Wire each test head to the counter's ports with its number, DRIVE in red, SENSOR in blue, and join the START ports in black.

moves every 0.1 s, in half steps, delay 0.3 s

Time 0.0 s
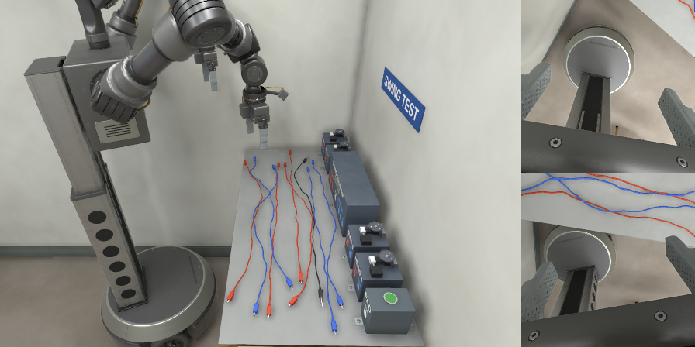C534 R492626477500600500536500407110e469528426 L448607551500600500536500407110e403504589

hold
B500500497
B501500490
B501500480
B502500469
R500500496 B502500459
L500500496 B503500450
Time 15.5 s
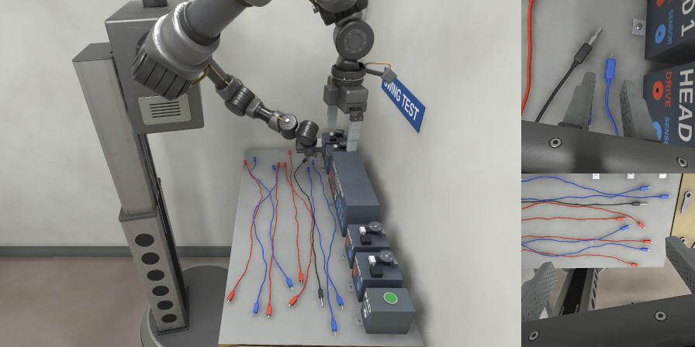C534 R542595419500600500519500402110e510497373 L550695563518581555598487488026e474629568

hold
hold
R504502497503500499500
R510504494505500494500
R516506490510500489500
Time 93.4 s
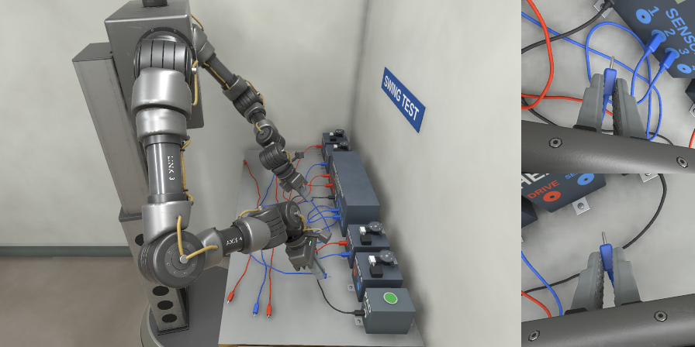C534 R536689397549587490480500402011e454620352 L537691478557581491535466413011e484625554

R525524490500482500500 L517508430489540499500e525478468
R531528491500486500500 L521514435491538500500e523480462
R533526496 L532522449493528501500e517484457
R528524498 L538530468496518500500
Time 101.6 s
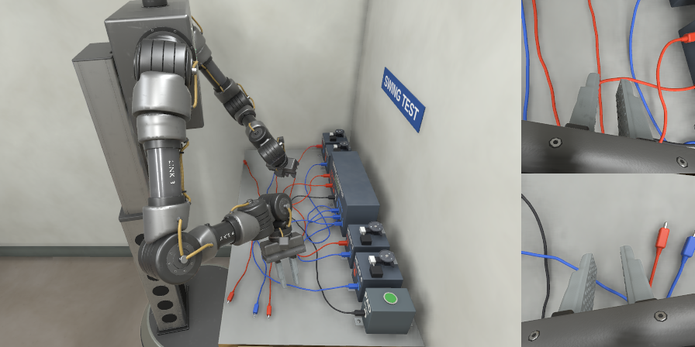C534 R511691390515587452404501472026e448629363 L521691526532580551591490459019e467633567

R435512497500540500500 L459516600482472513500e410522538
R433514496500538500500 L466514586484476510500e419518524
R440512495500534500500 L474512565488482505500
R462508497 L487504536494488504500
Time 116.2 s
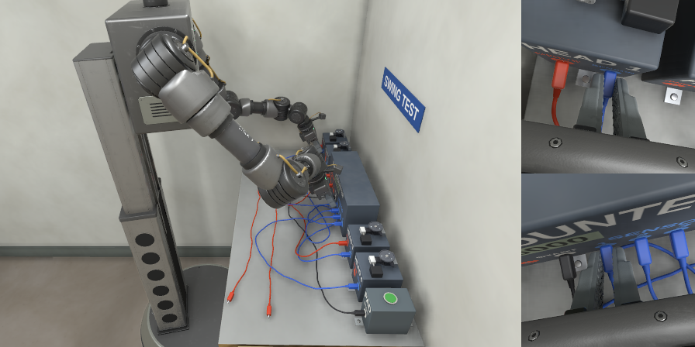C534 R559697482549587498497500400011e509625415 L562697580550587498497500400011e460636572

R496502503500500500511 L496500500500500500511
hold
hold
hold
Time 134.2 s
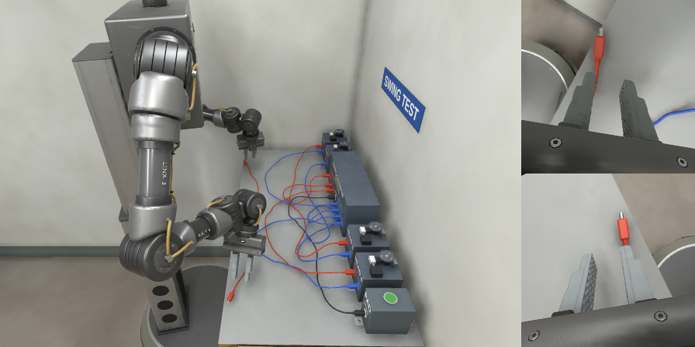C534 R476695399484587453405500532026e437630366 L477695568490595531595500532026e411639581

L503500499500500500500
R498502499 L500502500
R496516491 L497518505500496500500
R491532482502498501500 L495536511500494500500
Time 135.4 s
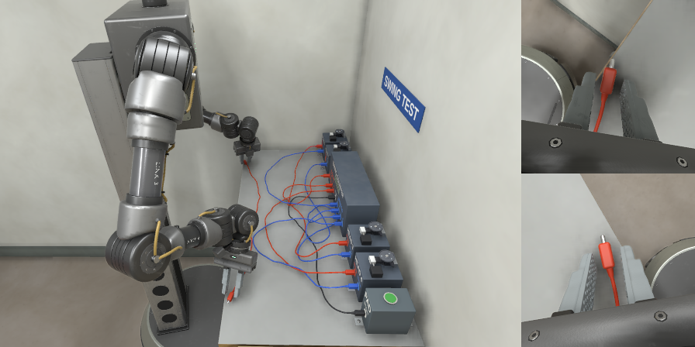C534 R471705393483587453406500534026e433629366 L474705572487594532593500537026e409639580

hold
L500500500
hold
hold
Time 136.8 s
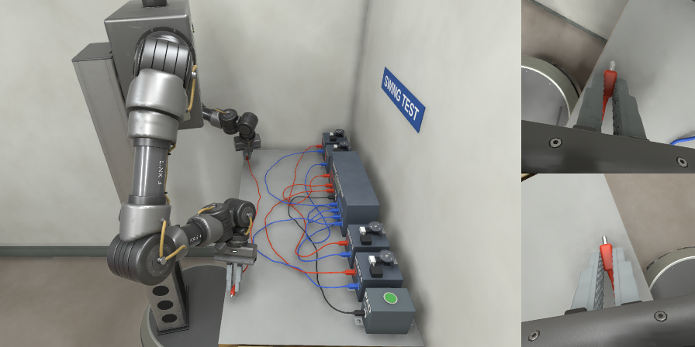C534 R476697394495587450401502513011e440626359 L478697572494594534599500517011e410638584

R587490563501458498500 L577488494500538500500e546510487
R588494570501458498500 L579494494500538500500e546510483
R581496576502460496500 L577496494500540500500e544510484
R574496581502460496500 L572496494498540499500
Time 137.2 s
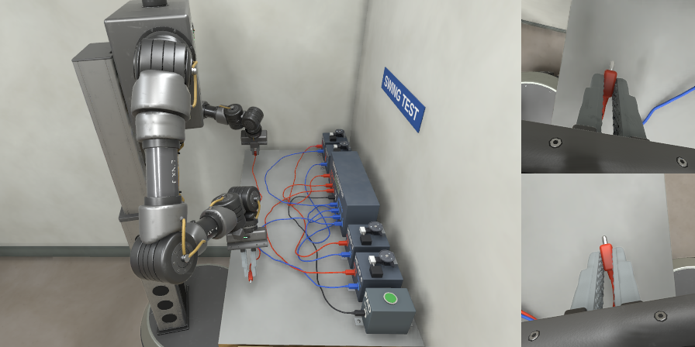C534 R490693404510587451401503485011e451629363 L490693571503594534600500491011e417639582

R567494585502458496500 L565496494498540499500
R562494591501458498500 L559496494500540500500
R558494596501458498500 L556494494500540500500
R555494601504458497500 L550494494500538500500
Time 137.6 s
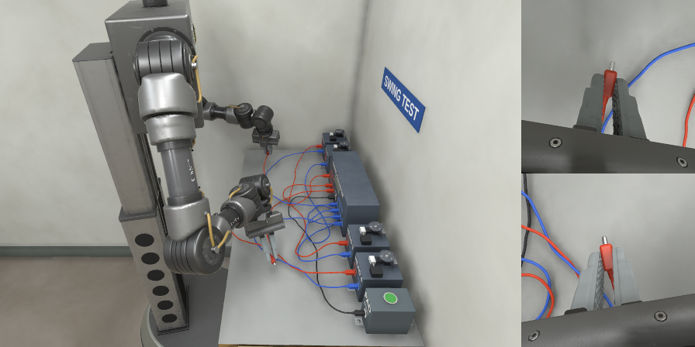C534 R505692419524587456409505459011e463633372 L504693570512594532594500465011e424641578

R552494602504458497500 L547494494499538497500
R548494602504460497500 L544494493501538498500
R545492607503460499500 L541494494500540500500
R544494609503458499500 L540494491500540500500
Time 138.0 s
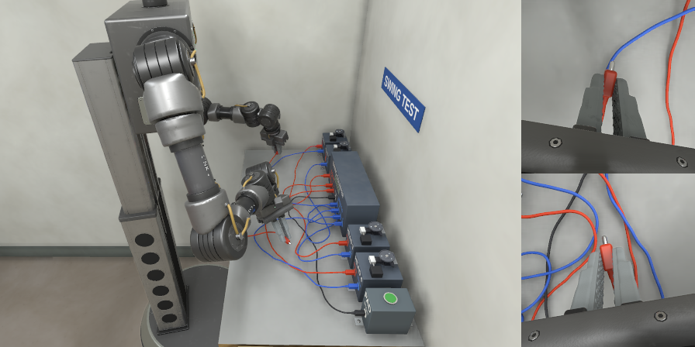C534 R515691438537586466424507436011e475636383 L514692569520594527582500442011e429642575

R546494614503458499500 L539494493500540500500
R543496615503460499500 L539496493500538500500
R542498617503462499500 L539496493500538500500
R540500618503464499500 L538498492500538500500
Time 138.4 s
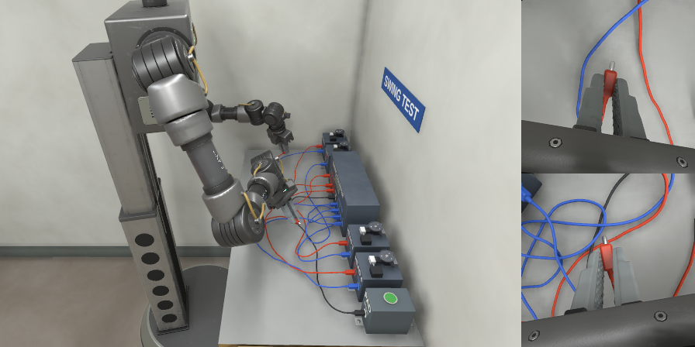C534 R524690459545586478444508417011e485636396 L522691568526594522564500423011e432643571

R540500618503466499500 L538498492500540500500
R537502619504468500500 L538500492500540500500
R535504618504468500500 L538502490498540499500e537496485
R533506617503470499500 L540504491500538500500e540492495
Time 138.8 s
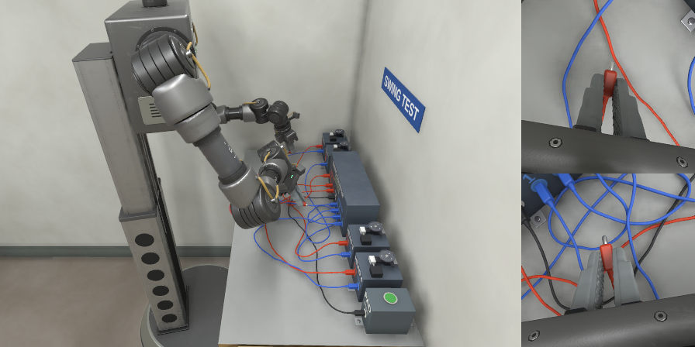C534 R531690482550586491465510407011e494635411 L530690567531594514542500409011e437644565

R533508617503472499500e544462596 L541508489500538500500e545490500
R538510617503474499500e540456600 L546514489500538500500
R541516605502476501500e531456596 L549520491500538500500
R547524577502482501500e522462578 L555528494500528500500
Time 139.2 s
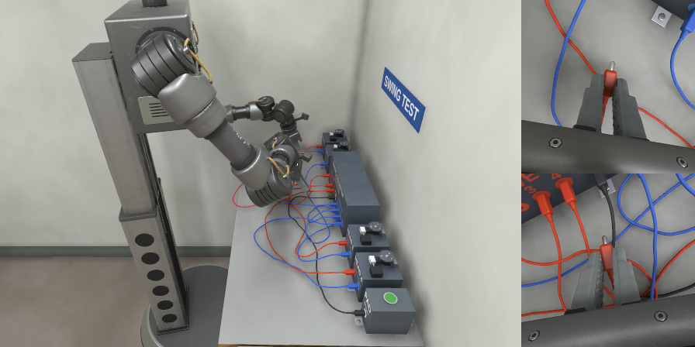C534 R538691504551586502485511402011e502629429 L537691565533594506517500401011e445643564

R546530543502490501500e514470554 L552534494
R533524514 L535524497500504500500
hold
L501500498
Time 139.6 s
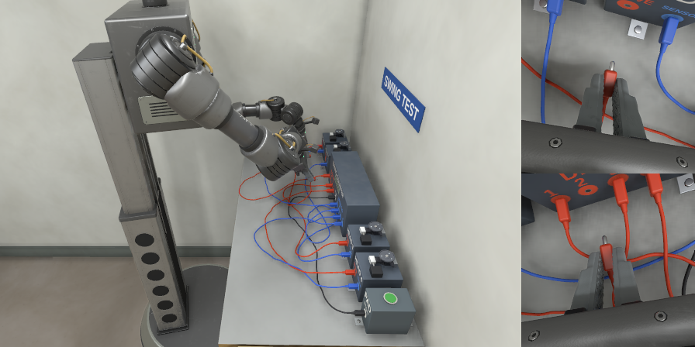C534 R546695520550586509497512401011e507621445 L547696564534594499498500400011e455639568

hold
hold
hold
hold
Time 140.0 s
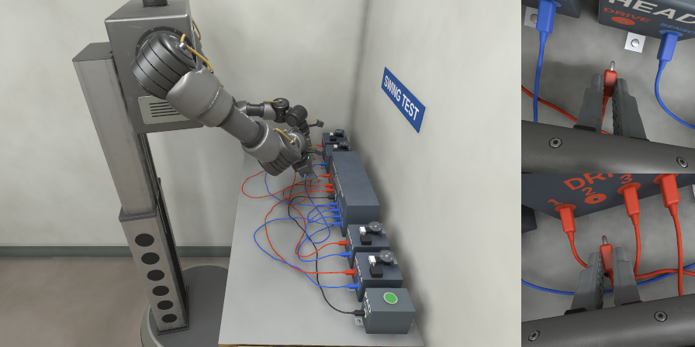C534 R548697521550586509497513401011e507620446 L549697563534594499498500400011e457638569

hold
R498502499
hold
hold
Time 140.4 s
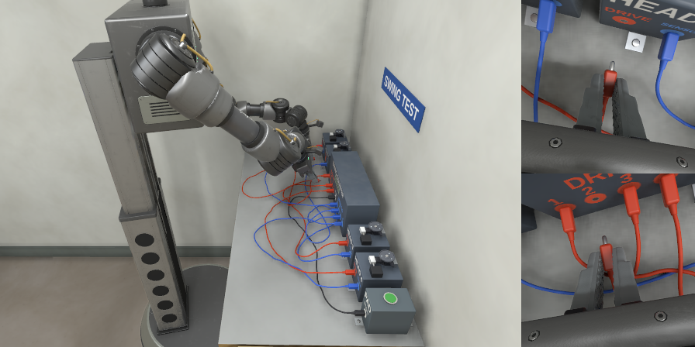C534 R548697521550586509497512401011e507620446 L549698563534594499498500400011e457638569

hold
R516498499 L514498498
R531498500 L529498496
R540498500 L539498497
R540500500 L541498498
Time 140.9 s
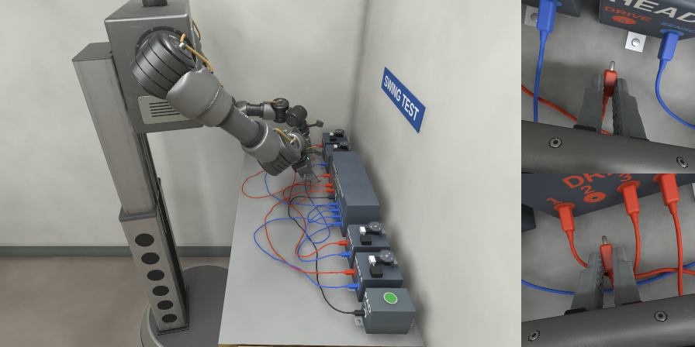C534 R548697521550586509497512401011e507620446 L549698563534594499498500400011e457638569

R532500498 L531498500
R523498498 L525498499
R516498499 L516498499
R513498500 L513498497
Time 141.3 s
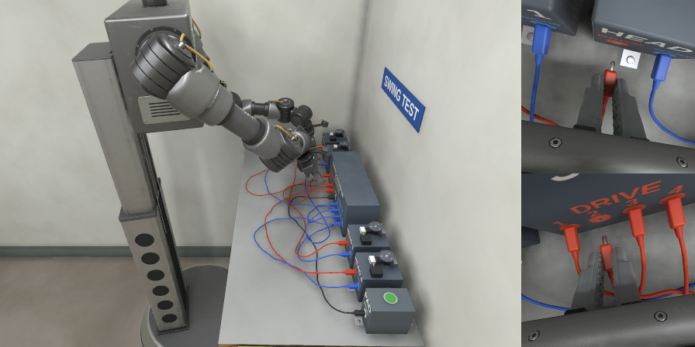C534 R555697521550586509497512401011e509618449 L556697563534594499498500400011e464634568

R513500500 L512500499
R512500499 L513500500
R512500499
hold
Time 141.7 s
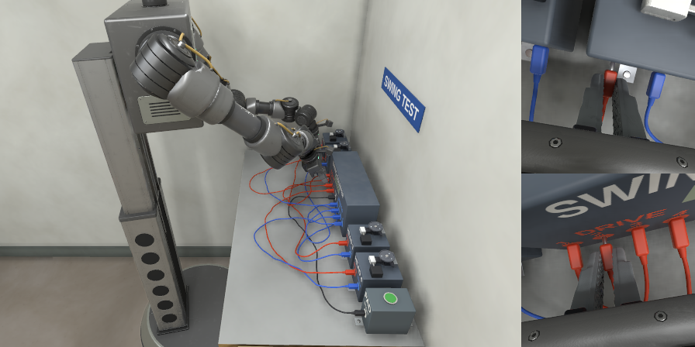C534 R558697521550586509497512401011e509617450 L559697563534594499498500400011e467633568

L504500500499500497500
hold
hold
hold
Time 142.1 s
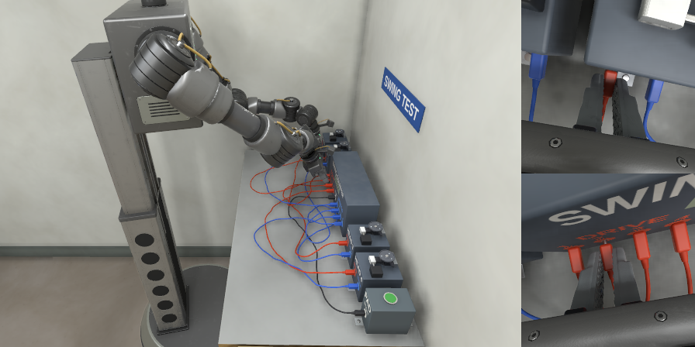C534 R559697521549586509497512401011e509616451 L560697563533594499498500400011e468633568

R514500498500500496500 L512500499
R519500498 L518498500499500497500
R523500498500500496500 L521498499500500496500
R523500498500500496500 L521498499
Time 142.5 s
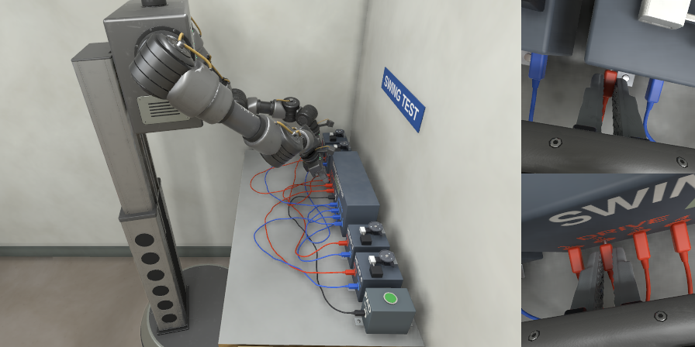C534 R559697521550586509497512401011e509616451 L560697563534594499497500400011e468632568

R525500499 L525498499
R527500500 L527498500
R530500499 L530498499
R531500500
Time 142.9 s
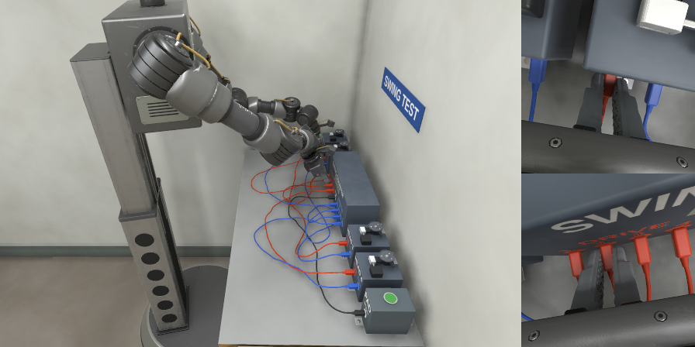C534 R560697521550586509498512401011e509616452 L561697563534594499497500400011e470632568

hold
hold
R522500500 L522500500
R513500500502500496500 L513500500
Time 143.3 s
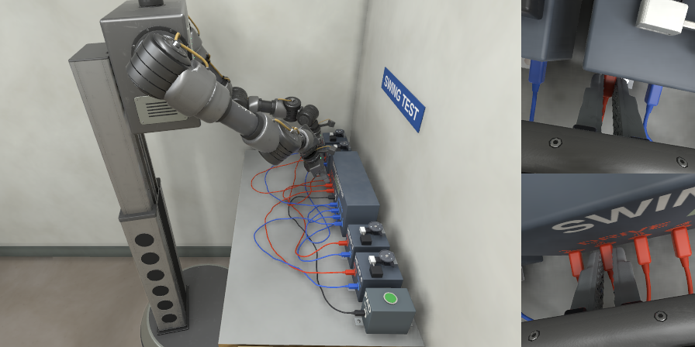C534 R560697521550586509498512401011e509616452 L561697563533594499497500400011e470631568

R504498500 L504500500499498497500
R497498501503500499500 L497500501
R496498498 L496500500
R497498501
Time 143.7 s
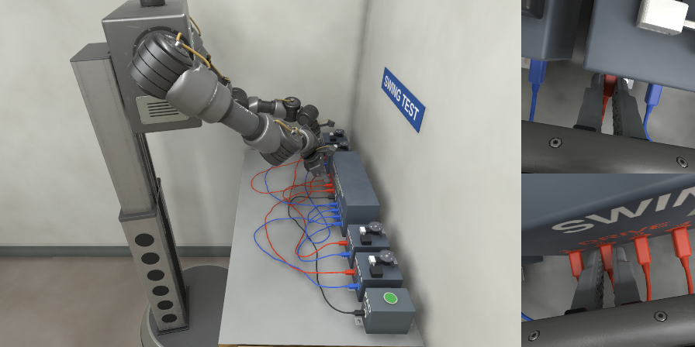C534 R560697521550586509498512401011e509616451 L561697563534594499497500400011e469632568

L497500501
hold
hold
R496498500500500500511 L497500501499500502511
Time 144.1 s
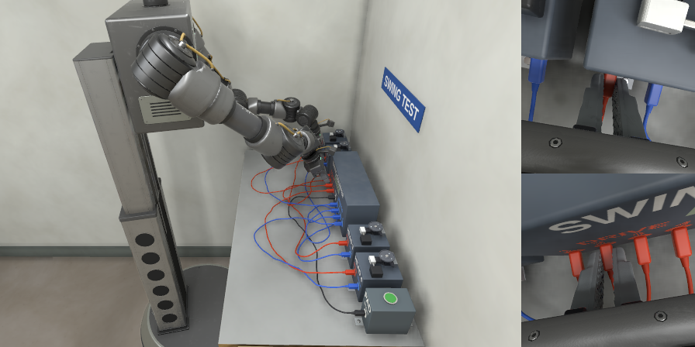C534 R560697521550586510498513401011e509617450 L561697563535594499497500400011e468633568

hold
hold
L498498499
R492488498e507498495 L491486496
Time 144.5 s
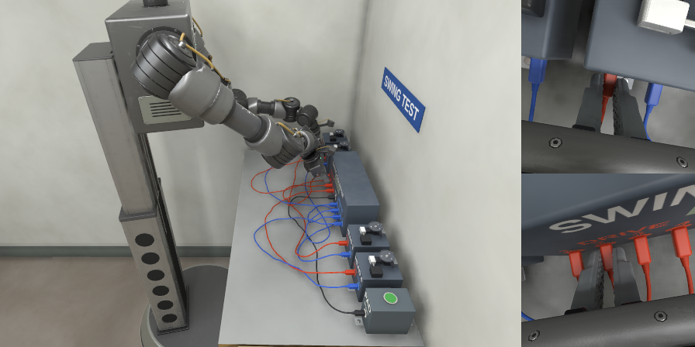C534 R559697521550586510498513401022e509617450 L561697563534594498497499400022e468633568

R476466499 L477462497
R455446500 L453446499
R433444500 L434440503
R423456502500500500504 L423456502500500500504
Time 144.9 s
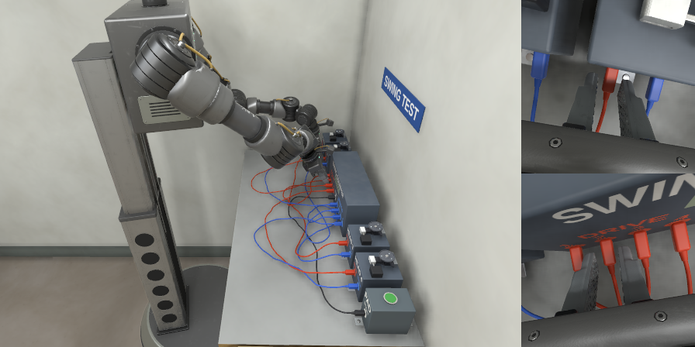C534 R558694521550586510498513401022e510617448 L559695563534594498497499400022e466634568

R426478501 L428476505
R447494503 L446494505
R475502501 L472502502
R493502501
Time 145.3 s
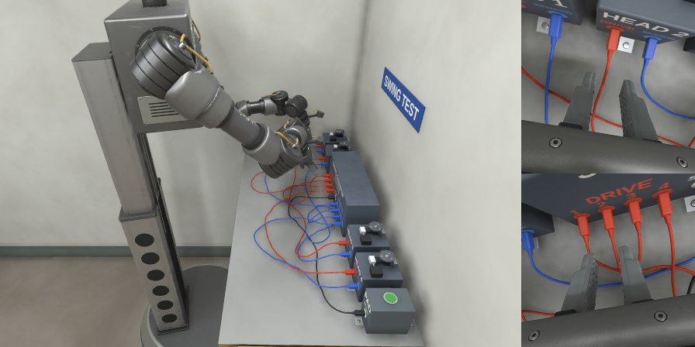C534 R544686521550586510498513401026e507622442 L546686563534594498497499400026e455640561

hold
hold
hold
hold
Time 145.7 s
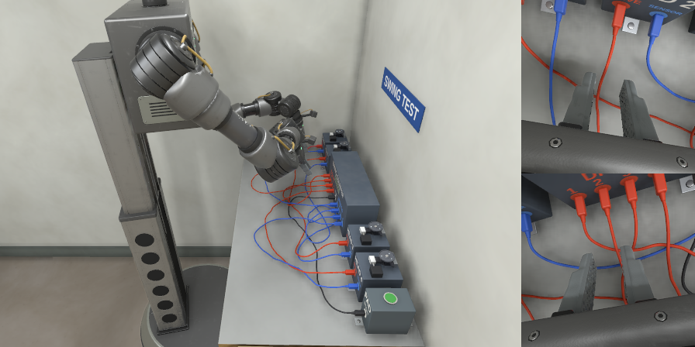C534 R541686521550586510498513401026e505623442 L542686563534594498497499400026e453641559

hold
hold
hold
hold
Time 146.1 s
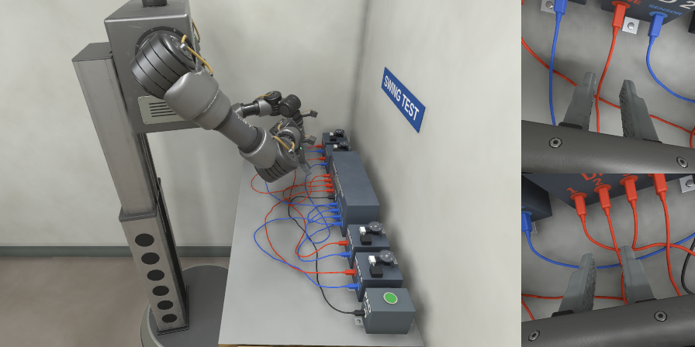C534 R541686521550586510498513401026e505623442 L542686563534594498497499400026e453641559

hold
hold
hold
hold
